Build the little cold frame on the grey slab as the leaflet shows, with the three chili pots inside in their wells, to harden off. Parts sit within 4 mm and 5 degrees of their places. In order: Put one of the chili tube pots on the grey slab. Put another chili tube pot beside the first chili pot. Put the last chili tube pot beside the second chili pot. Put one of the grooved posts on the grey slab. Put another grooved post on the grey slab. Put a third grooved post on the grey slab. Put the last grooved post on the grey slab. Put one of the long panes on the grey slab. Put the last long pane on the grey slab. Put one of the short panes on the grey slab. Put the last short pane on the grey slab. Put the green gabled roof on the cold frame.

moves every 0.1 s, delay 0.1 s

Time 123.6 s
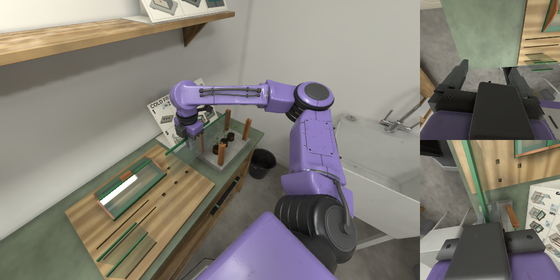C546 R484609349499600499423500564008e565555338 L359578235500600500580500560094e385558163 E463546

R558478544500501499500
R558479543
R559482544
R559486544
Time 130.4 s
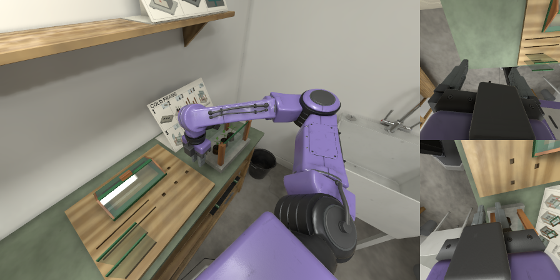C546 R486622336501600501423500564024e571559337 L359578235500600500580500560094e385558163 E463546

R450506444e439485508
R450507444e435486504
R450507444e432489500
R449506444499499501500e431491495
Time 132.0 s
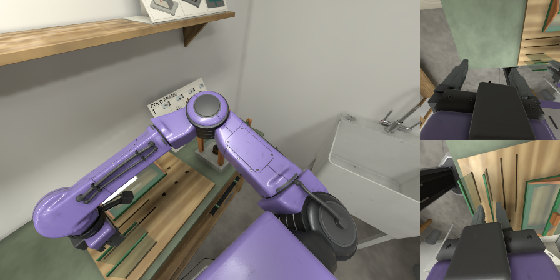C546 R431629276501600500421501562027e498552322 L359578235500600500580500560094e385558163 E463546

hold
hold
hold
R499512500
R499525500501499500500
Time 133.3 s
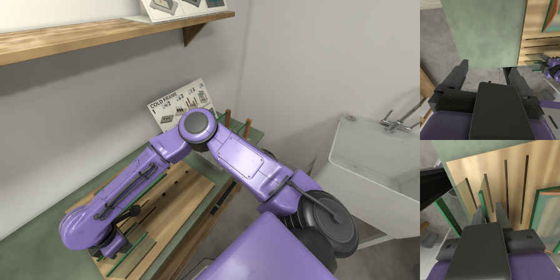C546 R430648275501600500421500561027e493563320 L359578235500600500580500560094e385558163 E463546

hold
R500500500500500500473
hold
hold
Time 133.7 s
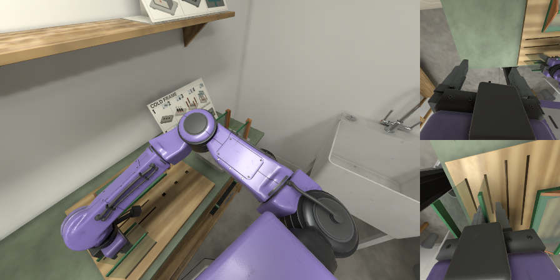C546 R430649275500600500421500561012e493563320 L359578235500600500580500560094e385558163 E463546

hold
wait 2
R501491500
R501480501
R504466505500501500500e510481505
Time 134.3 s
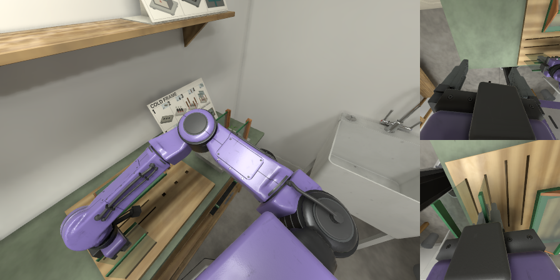C546 R430648275500600500421500561008e493563320 L359578235500600500580500560094e385558163 E463546

R508458511500503500500e517477510
R519458524500508500500e529475518
R529463537500512500500e541474525
R537469548500515500500e550476528
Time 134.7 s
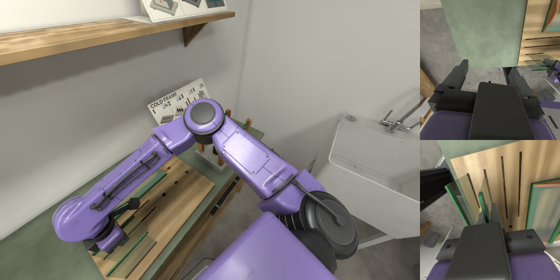C546 R432637278500600500423500563008e498556323 L359578235500600500580500560094e385558163 E463546

R541472553500517499500e556478528
R542474556500518499500e559481525
R543475556500518499500e561484522
R543476556500518499500e562487518
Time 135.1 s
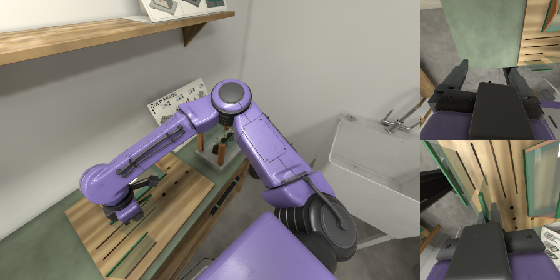C546 R443628293499600500435499576008e514549331 L359578235500600500580500560094e385558163 E463546

R543476556500518499500e562489514
R543476556500519499500e561491509
R543476556500519499500e561494506
R543476556500518499500e559496502
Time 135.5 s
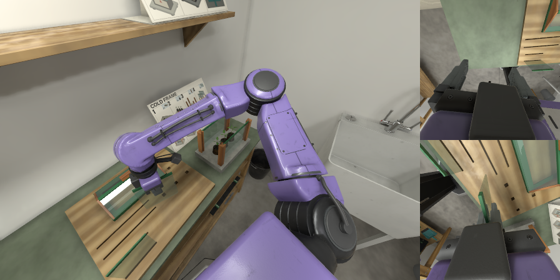C546 R456620311500600500450500587008e534546337 L359578235500600500580500560094e385558163 E463546

R543476556500518499500e557500500
R543476556500518499500
R543476556500518500500
R543476557500518500500
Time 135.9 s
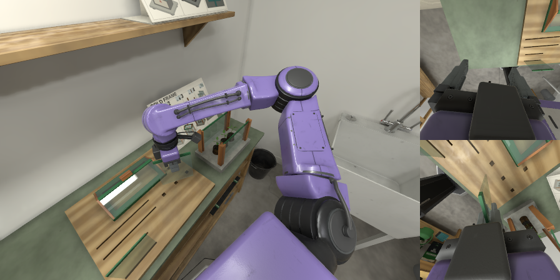C546 R470613328500600500468500595008e552545337 L359578235500600500580500560094e385558163 E463546

R543476557500519500500e541507493
R543476557500519499500
R543478557500519499500
R544480557500518499500
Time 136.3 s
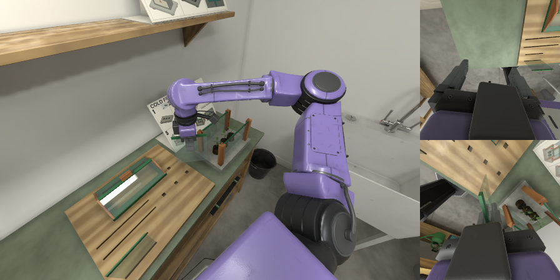C546 R483605346499600500488500599008e566547335 L359578235500600500580500560094e385558163 E463546

R544484558500519499500
R545489559500519499500e520510495
R545494560500519499500e516511497
R546497560500519499500e512512499
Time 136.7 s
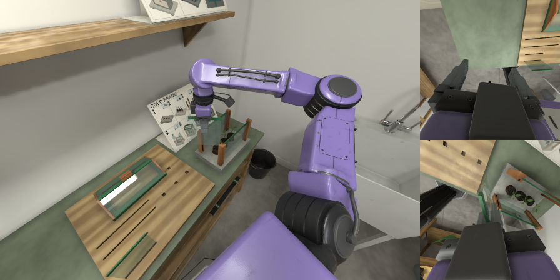C546 R496600363500600500507500600008e574548332 L359578235500600500580500560094e385558163 E463546

R546499560501519499500
R546500560501520500500
R546500560501520500500
R546499560501520500500
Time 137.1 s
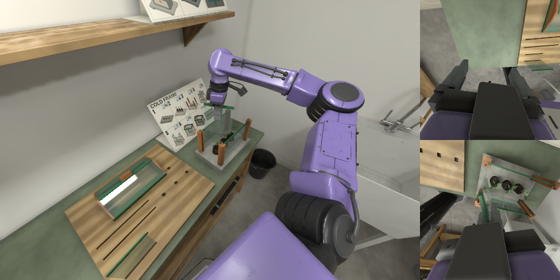C546 R510599382500600499527501596008e577552332 L359578235500600500580500560094e385558163 E463546

R546499560501519499500
R546499560501519499500
R545499560501519499500e474503512
R544499558501519499500
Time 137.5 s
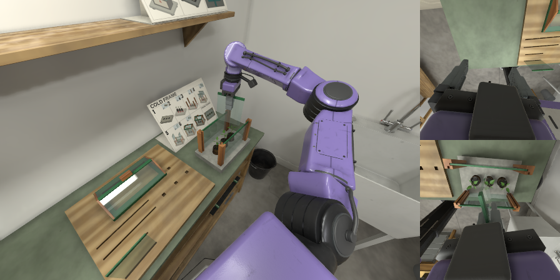C546 R524599400500600499547501588008e574552334 L359578235500600500580500560094e385558163 E463546

R541501554501518499500
R532508541501513499500
R520513526501508499500
R510513513
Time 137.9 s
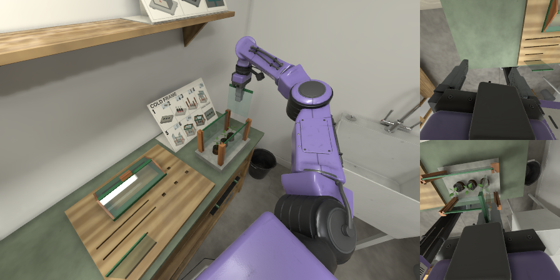C546 R537599417500600499562501578008e563553338 L359578235500600500580500560094e385558163 E463546

R504508506501502500500
R502503502
hold
hold
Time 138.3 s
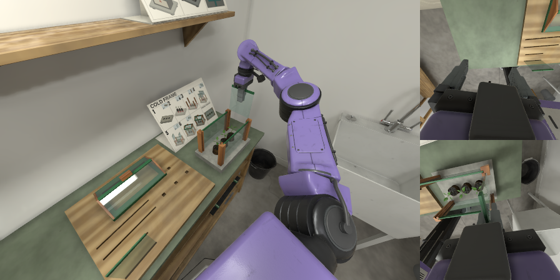C546 R539602420500600500565500576008e560555339 L359578235500600500580500560094e385558163 E463546

hold
R500502500
R500503500
R500505500
R500506500
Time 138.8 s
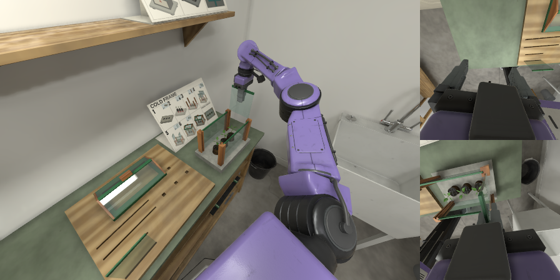C546 R539603420500600500565500576008e560556339 L359578235500600500580500560094e385558163 E463546

R500507500
R500507500
R500505500
hold
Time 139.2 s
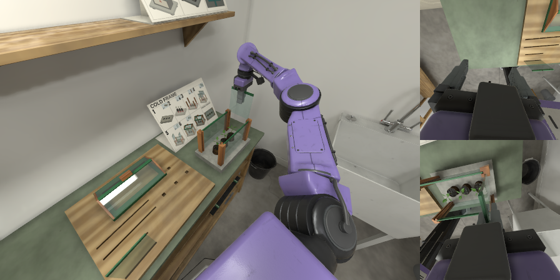C546 R539605420500600500565500576008e560556340 L359578235500600500580500560094e385558163 E463546

R501501499
hold
hold
hold
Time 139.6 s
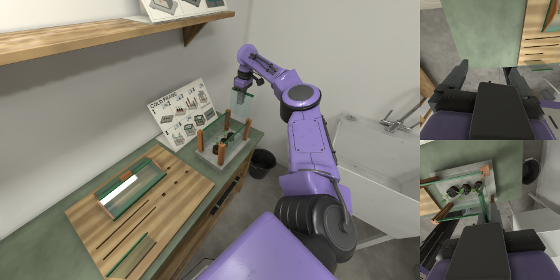C546 R539606420500600500565500576008e561556340 L359578235500600500580500560094e385558163 E463546

R499508500
R499517500
R499529500
R499536500
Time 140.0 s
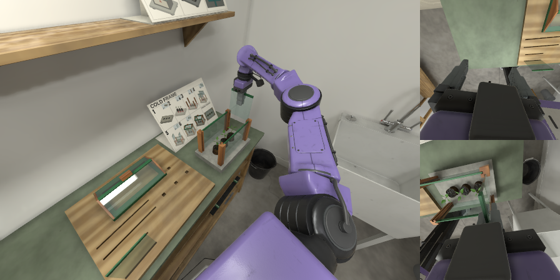C546 R539608420500600500565500576008e561557340 L359578235500600500580500560094e385558163 E463546

R500544500
R500549500
R500553500
R500553500e501521503
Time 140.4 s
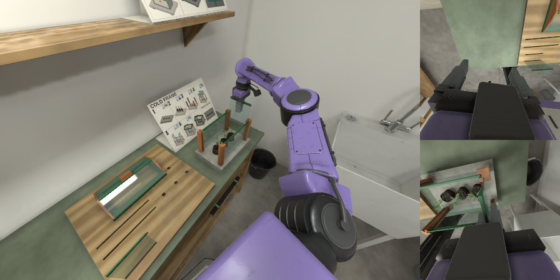C546 R539620420500600499565500576008e562561340 L359578235500600500580500560094e385558163 E463546

R500547500e500521503
R500539500
R500530500
R500522500
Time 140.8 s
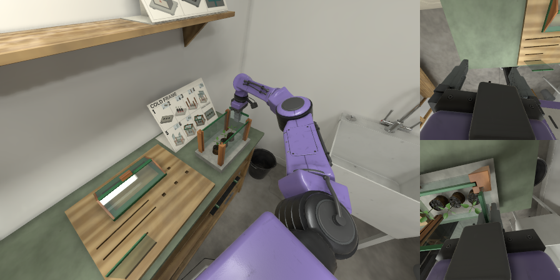C546 R539636420500600499565500576008e562567341 L359578235500600500580500560094e385558163 E463546

R500513500
hold
hold
hold
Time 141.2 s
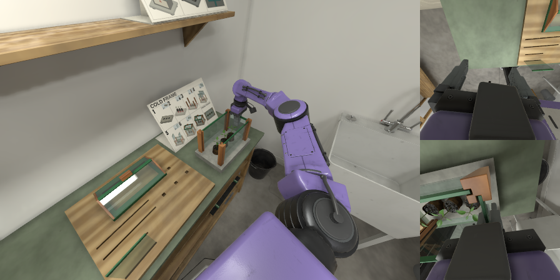C546 R539641421500600500565500576008e561570342 L359578235500600500580500560094e385558163 E463546

hold
R500501500500500500516
hold
hold
